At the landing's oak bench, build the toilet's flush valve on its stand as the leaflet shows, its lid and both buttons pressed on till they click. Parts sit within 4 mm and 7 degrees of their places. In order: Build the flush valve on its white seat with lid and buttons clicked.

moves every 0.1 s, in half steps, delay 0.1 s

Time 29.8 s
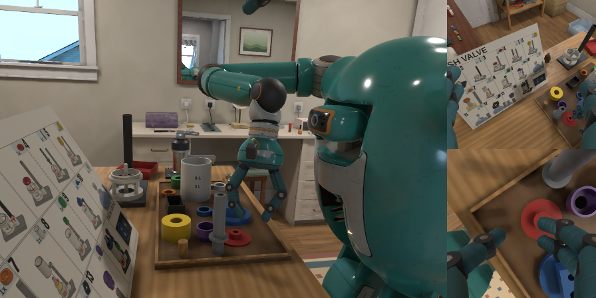C513 R516565394491596473406501533035t500474645i512525646m488525646e490505478 L500478342424556531540504592126t500575645i512426647m488426647e589485279

R499470506501490502500
R499466508504480505500e499464506
R497470512505472506500
R497476512508468507500
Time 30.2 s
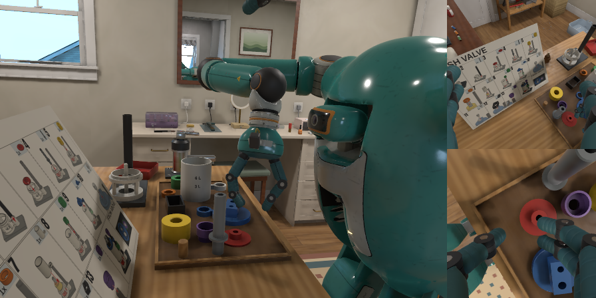C513 R516558396491596474402497520035t500474645i512525646m488525646e490498479 L500478342424556531540504592126t500575645i512426647m488426647e589485279

R497480512508466507500
R494484512508464507500
R494488512508464507500
R495490511508466507500
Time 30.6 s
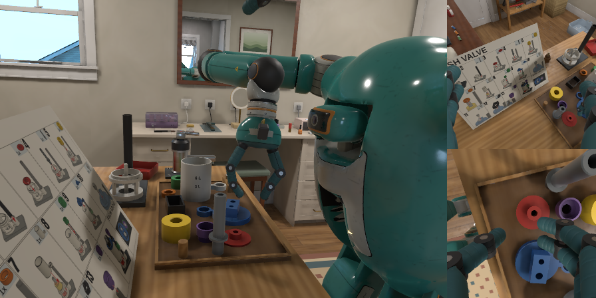C513 R515555399493597478401491493035t500474645i512525646m488525646e490494481 L500478342424556531540504592126t500575645i512426647m488426647e589485279

R495490511506466505500
R494492509506464505500
R495494506506466505500
R495496506506466505500
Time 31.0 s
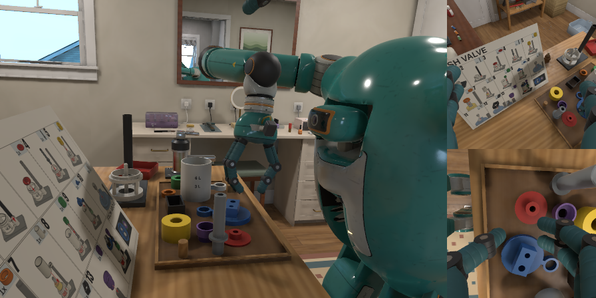C513 R514553401494598481406488468035t500474645i512525646m488525646e491492482 L500478342424556531540504592126t500575645i512426647m488426647e589485279

R495498506506464505500
R495498504506464505500
R494498502506464505500
R494498502506464505500
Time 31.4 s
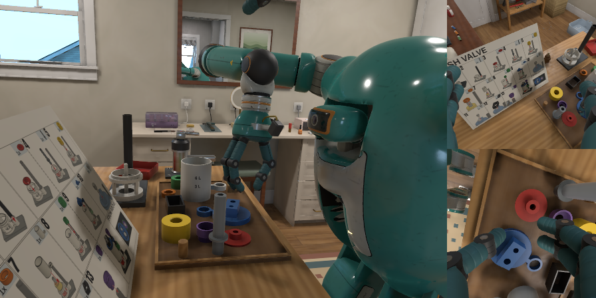C513 R513553402495599484419487443035t500474645i512525646m488525646e491491482 L500478342424556531540504592126t500575645i512426647m488426647e589485279

R494498502507464502500
R494500499507466502500e500490493
R496500498505466504500
R495502496505464504500
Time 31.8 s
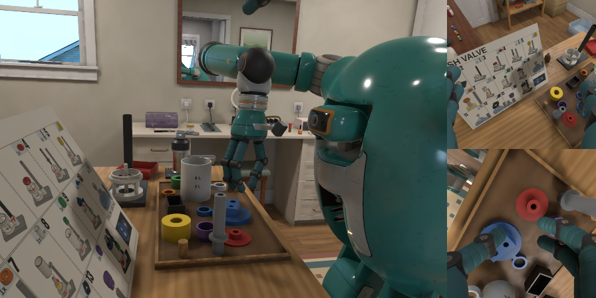C513 R512552402496599488437488423035t500474645i512525646m488525646e491489480 L500478342424556531540504592126t500575645i512426647m488426647e589485279

R495502496505464504500
R494502495507466502500
R495502494507464502500
R495504494506464501500
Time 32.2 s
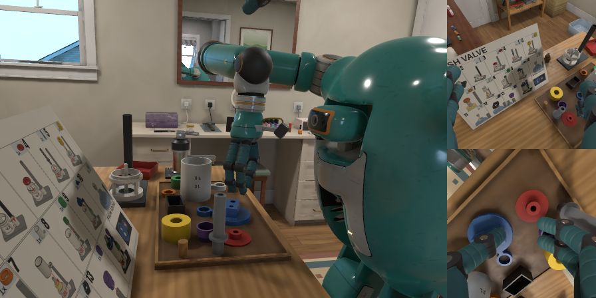C513 R511553401497600492464491407035t500474645i512525646m488525646e490489478 L500478342424556531540504592126t500575645i512426647m488426647e589485279

R494506492504464502500
R495506489504464502500
R496506488506466501500
R496508488506466501500
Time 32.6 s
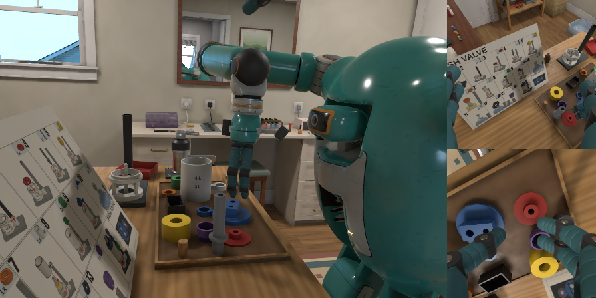C513 R510554399498600494486494401035t500474645i512525646m488525646e490490474 L500478342424556531540504592126t500575645i512426647m488426647e589485279

R496512488506464501500
R496516488504464499500
R496518488504464499500
R495524486504466499500
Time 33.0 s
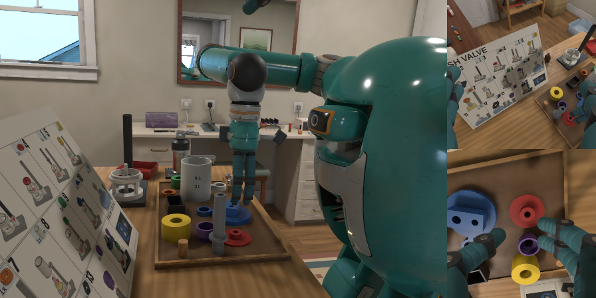C513 R509557397500600498513498401035t500474645i512525646m488525646e490493470 L500478342424556531540504592126t500575645i512426647m488426647e589485279

R498528487503468500500
R500532490503476500500
R498530494502486499500e500510490
R499520498
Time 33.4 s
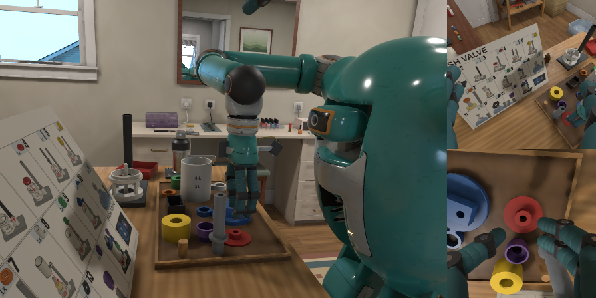C513 R508564394501600500530500405035t500474645i512525646m488525646e490496466 L500478342424556531540504592126t500575645i512426647m488426647e589485279

hold
R500500500
hold
R500502500
R500516500
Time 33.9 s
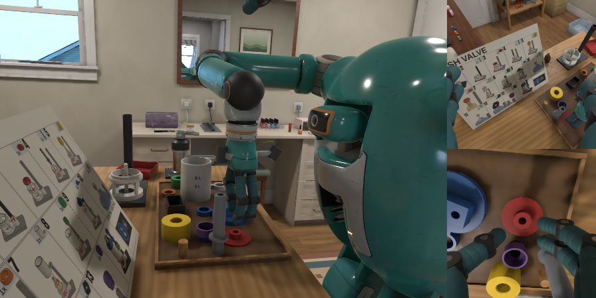C513 R508565394501600500531500405035t500474645i512525646m488525646e490496466 L500478342424556531540504592126t500575645i512426647m488426647e589485279

R500530500
R500536500500500503500
R500536500
R501530502500500500500
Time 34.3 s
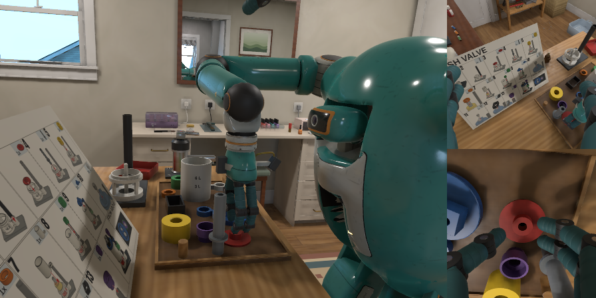C513 R508572394500600500531500405035t500474645i512525646m488525646e490500466 L500478342424556531540504592126t500575645i512426647m488426647e589485279

R500520500
R500510500
hold
hold
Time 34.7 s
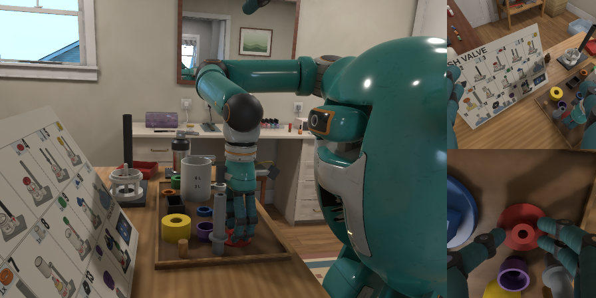C513 R508574394500600500531500405035t500474645i512525646m488525646e490502466 L500478342424556531540504592126t500575645i512426647m488426647e589485279

R500500500
Rt500504500i500496500m500496500
Rt500505500m500495500
Rt500505500i500496500
Rt500505500i500496500m500495500
Rt500505500i500496500m500495500
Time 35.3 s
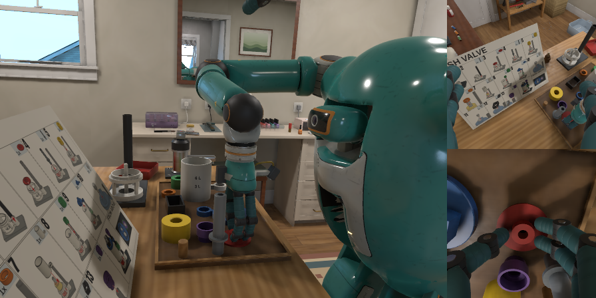C513 R508575394500600500531500405025t500479645i512521646m488521646e490502466 L500478342424556531540504592126t500575645i512426647m488426647e589485279

Rt500505500i500496500m500495500
Rt500502500i500496500m500495500
Ri500499500m500499500
Rt500508497i500496498m500495498
Rt500514494i500491497m500490496
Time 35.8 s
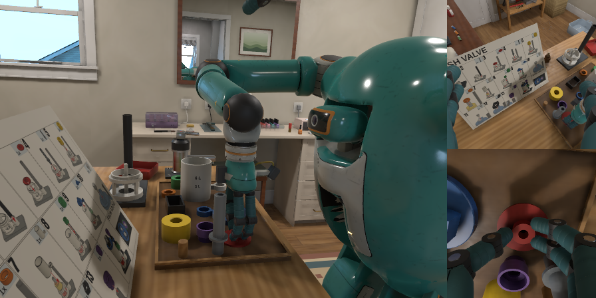C513 R508574394500600500531500405020t500482646i512518647m488518647e490502466 L500478342424556531540504592126t500575645i512426647m488426647e589485279

R500498500t500518492i500488496m500487495
R500480500i500488496
R500458500i500487495m500487495
R498434501500502500500
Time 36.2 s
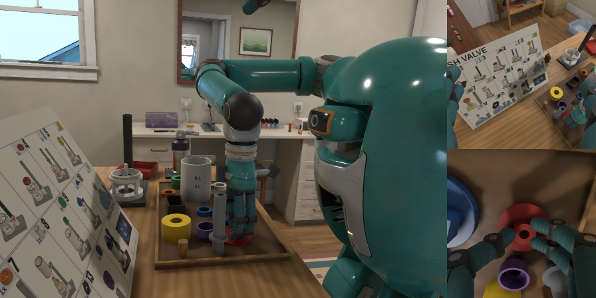C513 R508572394500600500531500405016t500484645i512518646m488517646e490500466 L500478342424556531540504592126t500575645i512426647m488426647e589485279

R497418502500504500500
R492404503500512500500
R489400505500520500500e505436511
R483404510500528500500
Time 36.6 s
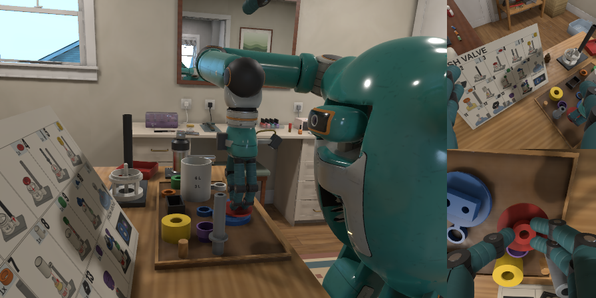C513 R507553395500600500525500403016t500484645i512517646m488517646e491488469 L500478342424556531540504592126t500575645i512426647m488426647e589485279

R479412515502534499500
R471424518502538499500
R467438519500536500500
R467450522500536500500
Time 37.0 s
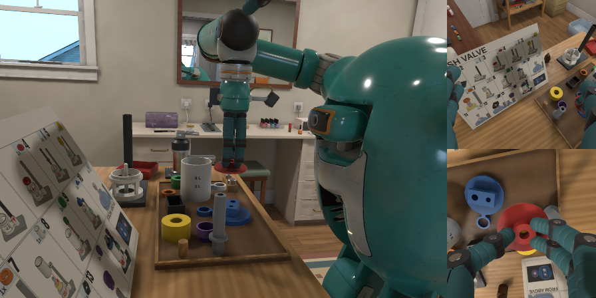C513 R502535399500600500500500400016t500484645i512517646m488516646e492479474 L500478342424556531540504592126t500575645i512426647m488426647e589485279

R467458522500536500500
R465466523500536500500
R461470524500538500500
R462476526500536500500
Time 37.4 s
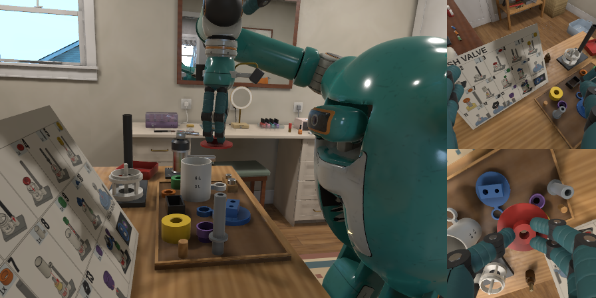C513 R495526404500600499473499404016t500484645i512517646m488516646e493475479 L500478342424556531540504592126t500575645i512426647m488426647e589485279

R460480527501536502500e507482522
R459482525501536502500
R457484526500538500500
R457488526500536500500
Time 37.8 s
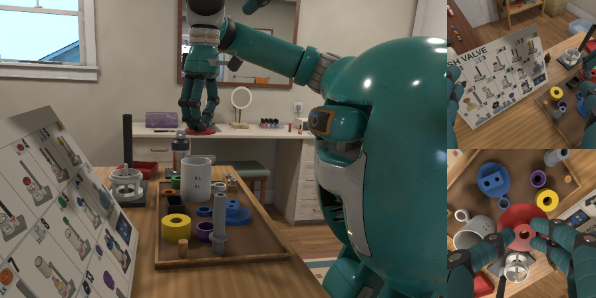C513 R486522409500600500447500415016t500484645i512517646m488516646e495472484 L500478342424556531540504592126t500575645i512426647m488426647e589485279

R458490528500536500500
R458490528500536500500
R458490528500536500500
R457494526501536502500
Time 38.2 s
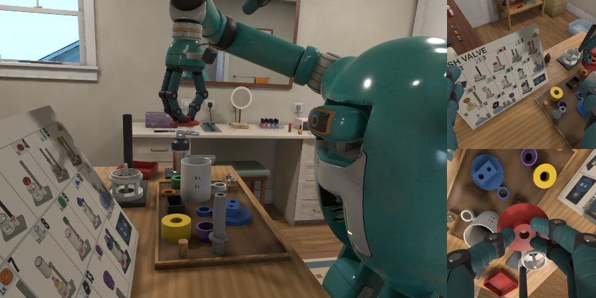C513 R477519416500600499426500432016t500484645i512517646m488516646e495472488 L500478342424556531540504592126t500575645i512426647m488426647e589485279

R456496527501538502500
R456496527500536500500
R456496527500536500500e505494511
R458496528500536500500
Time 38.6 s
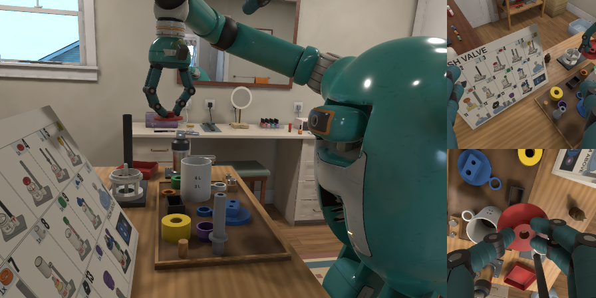C513 R468519422501600500411500455016t500484645i512517646m488516646e496471490 L500478342424556531540504592126t500575645i512426647m488426647e589485279

R458496528501536502500
R460500527500536500500
R459498525498536501500
R459500525501538502500
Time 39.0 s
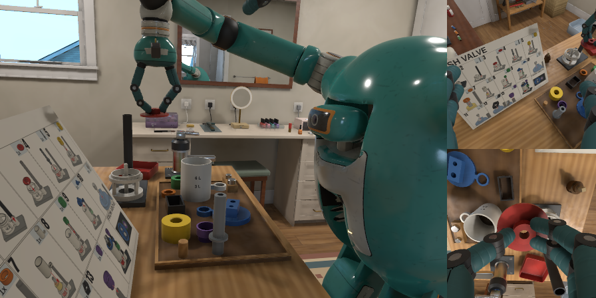C513 R459518428501600499402501481016t500484645i512517646m488516646e496471492 L500478342424556531540504592126t500575645i512426647m488426647e589485279

R462500526501536502500t500515494m500486495
R462500523500536500500
R462500523498536501500
R465502523500536500500
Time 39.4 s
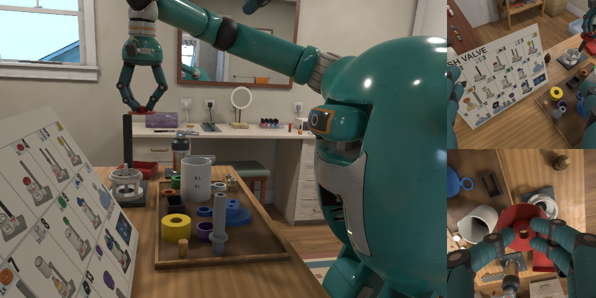C513 R451518433501600499400501509016t500484645i512517646m488516646e496472491 L500478342424556531540504592126t500575645i512426647m488426647e589485279

R465502523500538500500e499496496
R468504521501536502500
R471502518501536502500
R475502516500536500500
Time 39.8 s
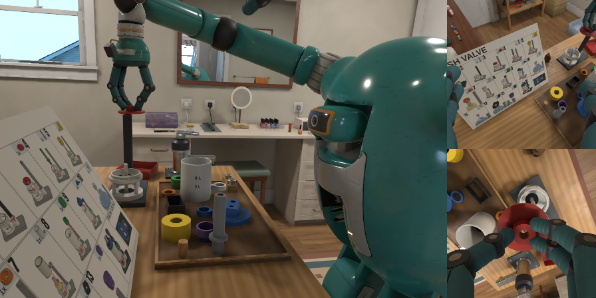C513 R444519438500600499406501535016t500484645i512517646m488516646e496472490 L500478342424556531540504592126t500575645i512426647m488426647e589485279

R478506514500532500500
R484510509500524500500
R491512504501516502500
R497508502501508502500
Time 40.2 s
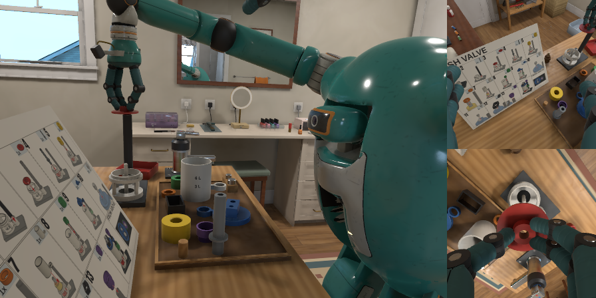C513 R439520440501600499416501555016t500484645i512517646m488516646e495473489 L500478342424556531540504592126t500575645i512426647m488426647e589485279

hold
hold
hold
R500518500
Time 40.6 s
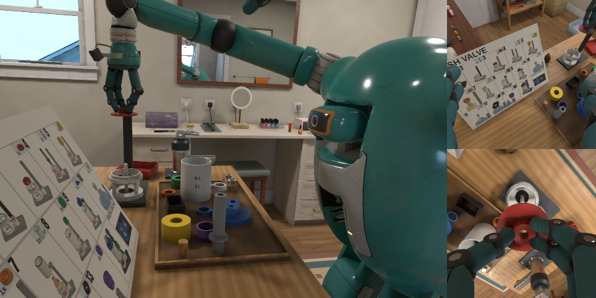C513 R439521441500600500417500556016t500484645i512517646m488516646e495473489 L500478342424556531540504592126t500575645i512426647m488426647e589485279

R500536500
R498550501
R498554501
R500558500e496520505
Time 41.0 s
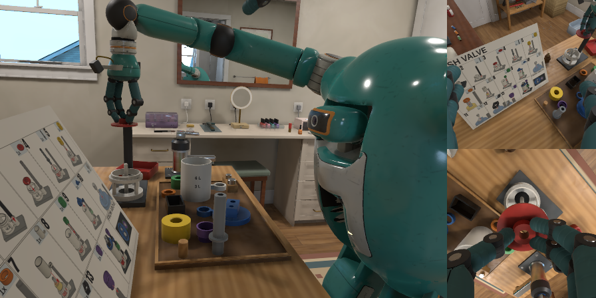C513 R439530441500600500417500556016t500484645i512517646m488516646e494478491 L500478342424556531540504592126t500575645i512426647m488426647e589485279

R502558499
R500556500
R500560500
R500556500
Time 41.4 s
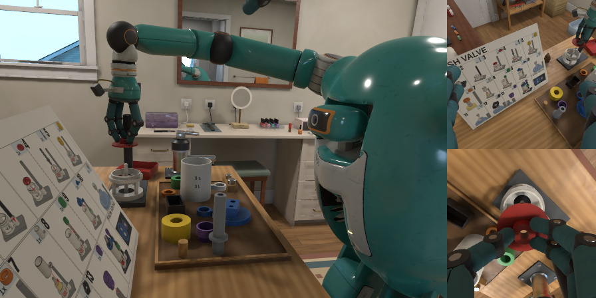C513 R439543441500600500417500556016t500484645i512517646m488516646e493483492 L500478342424556531540504592126t500575645i512426647m488426647e589485279

R500552500
R500540500
R500524500
R500516500
